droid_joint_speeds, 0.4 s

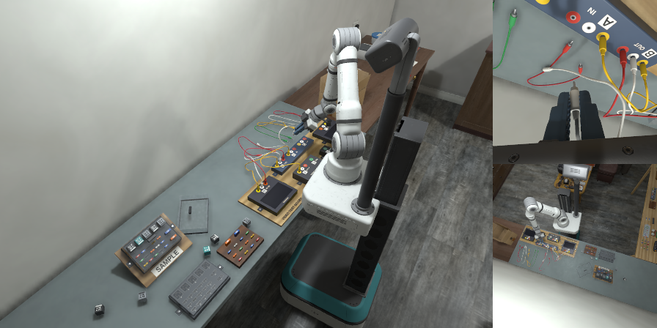R joints 55 29 141 -90 -40 2, 379 -211 173, 60 26 -76, -53 84 -14, 9. Torso joints 599. Base. Camera -178 1125 1279, 40 -61 -68, -85 -52 -4

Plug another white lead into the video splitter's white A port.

[-0.09, 0.38, -0.10, 0.19, 0.14, -0.02, 1.00, 0.000, 0.000, 0.000, 0.000]
